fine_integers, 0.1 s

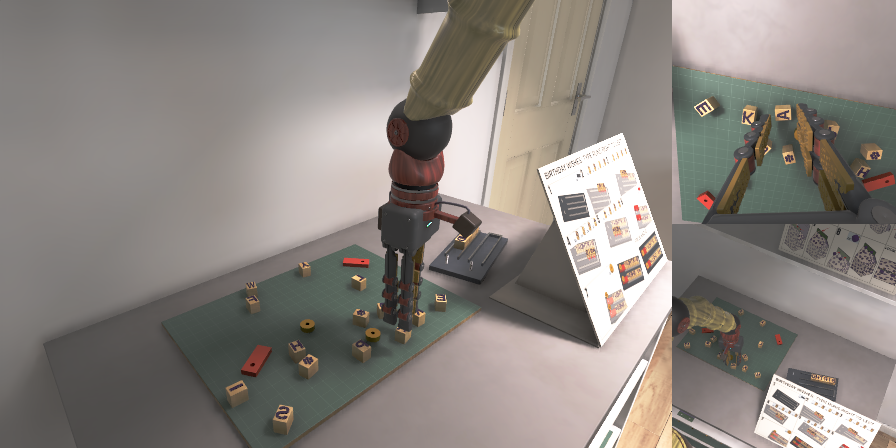R 560 -125 69, 0 0 -100, -6 100 -1, 34. Base. Camera 307 345 445, 59 -70 -40, -77 -64 -1
56022,-12543,6944,-980,31357,-79,3357,0,0,0

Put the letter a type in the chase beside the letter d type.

56092,-12543,6503,-978,31356,-79,3358,22,4,2
